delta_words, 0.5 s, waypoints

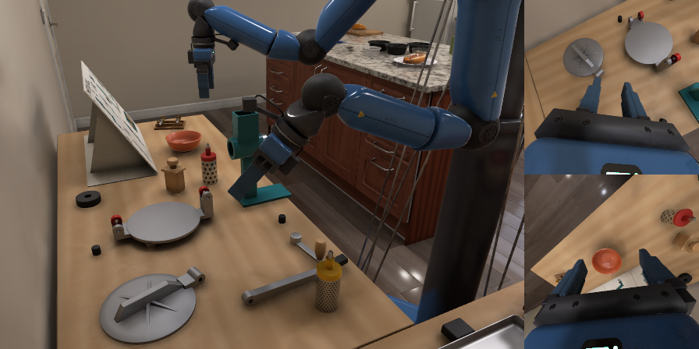R -168 319 1210, 0 100 0, -2 0 -100, 94. L -42 361 665, -65 76 -5, 17 21 96, 38. Base. Camera 532, 0 45 89, 100 1 0

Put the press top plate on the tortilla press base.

R right 0 L right 0 B573487469
